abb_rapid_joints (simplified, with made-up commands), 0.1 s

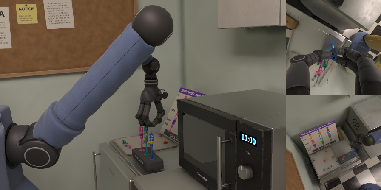R joints 21 136 -17 124 -73 42 -23, 386 -623 196, -5 3 -100, -73 68 5, 6, tips 0 -16 159, 15 8 159, -15 16 160. Torso joints 481. Base. Camera -1040 -617 597, 98 2 -18, 1 -100 -5
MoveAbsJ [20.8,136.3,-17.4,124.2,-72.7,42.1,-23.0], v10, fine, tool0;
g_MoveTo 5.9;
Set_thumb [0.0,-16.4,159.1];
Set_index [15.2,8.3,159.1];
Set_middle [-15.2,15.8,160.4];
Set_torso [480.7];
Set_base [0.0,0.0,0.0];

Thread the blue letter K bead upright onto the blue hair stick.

MoveAbsJ [20.8,135.6,-17.8,124.7,-72.4,41.1,-22.4], v30, fine, tool0;
g_MoveTo 0.0;
Set_thumb [0.0,-13.8,157.9];
Set_index [15.2,8.5,159.2];
Set_middle [-15.2,13.1,159.1];
